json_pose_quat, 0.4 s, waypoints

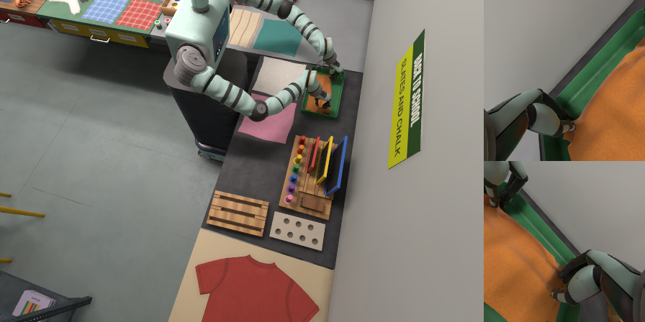R 597 -15 40, 0 0 -100, 100 0 0, 18, tips 12 24 105, 18 54 105, 3 55 105. L 632 177 27, -1 -1 -100, -100 -1 1, 0, tips 14 -33 105, 18 -41 105, 3 -38 103. Base. Camera 467 -766 1049, -16 32 -93, 96 29 -6
{"right": {"position": [0.597, -0.015, 0.040], "rotation": [0.000, 0.706, 0.709, -0.001], "gripper": 0.018, "thumb": [0.012, 0.024, 0.105], "index": [0.018, 0.054, 0.105], "middle": [0.003, 0.055, 0.105]}, "left": {"position": [0.632, 0.177, 0.027], "rotation": [0.004, 0.709, -0.705, 0.000], "gripper": 0.000, "thumb": [0.014, -0.033, 0.105], "index": [0.018, -0.041, 0.105], "middle": [0.003, -0.038, 0.103]}, "base": [0.000, 0.000, 0.000]}

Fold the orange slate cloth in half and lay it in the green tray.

{"right": {"position": [0.596, -0.014, 0.033], "rotation": [-0.001, 0.708, 0.706, -0.001], "index": [0.018, 0.055, 0.105], "middle": [0.004, 0.055, 0.105]}, "left": {"rotation": [0.000, 0.707, -0.707, -0.002], "thumb": [0.019, -0.072, 0.080], "index": [0.014, -0.014, 0.088], "middle": [0.004, -0.029, 0.097]}}
